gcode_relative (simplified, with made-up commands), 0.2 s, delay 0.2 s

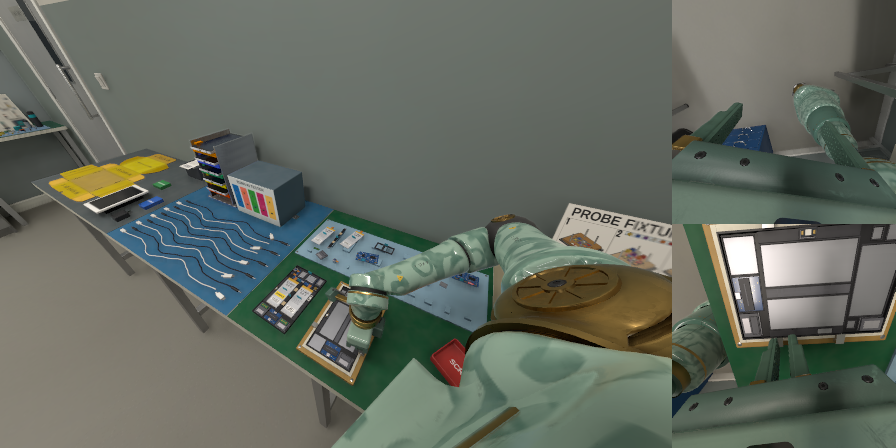R 261 -262 948, 0 0 -100, 53 -85 0, 14. L 299 398 1161, 0 0 -100, 0 -100 0, 110. Base. Camera 95 -53 1528, 62 -48 -62, -62 -79 0

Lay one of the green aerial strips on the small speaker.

T1 G91 G1 X-0.2 Y-44.6 Z0.3 A0.1 B0.0 C8.4 S13.6
